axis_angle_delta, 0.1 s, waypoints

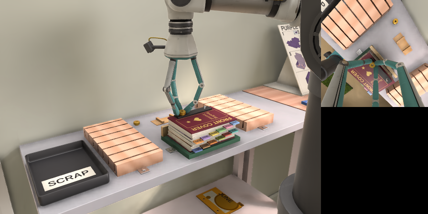R 494 -149 868, 0 0 -100, 36 -93 0, 11, tips 0 -15 198, 4 5 197, -9 11 199. Base. Camera -93 255 1144, 81 -47 -35, -51 -86 -2

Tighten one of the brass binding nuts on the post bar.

position: -0.2 0.0 -0.2; rotation: 0.12 0.78 0.62 0.7; gripper: 1.6; thumb: 0.0 -0.3 -0.1; index: 0.3 -0.3 -0.1; middle: -0.5 0.0 0.0
base: 0.0 0.0 0.0
